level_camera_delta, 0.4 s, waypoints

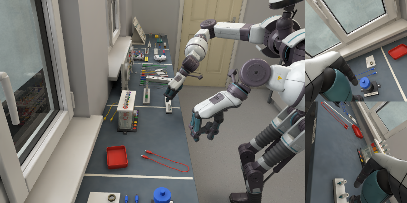R 136 695 1329, -27 95 15, -63 -6 -77, 10, tips 21 36 153, 23 80 155, 8 54 93. L 188 468 637, 0 100 -1, 96 1 28, 15, tips 22 -34 153, 23 -83 155, 9 -54 93. Base. Camera 777, 2 48 88, 100 -4 0

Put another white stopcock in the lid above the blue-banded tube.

R501536501500498501501t500500500i500500500m500500500 L500501500500500500501t500500500i500500500m500500500 B500500500
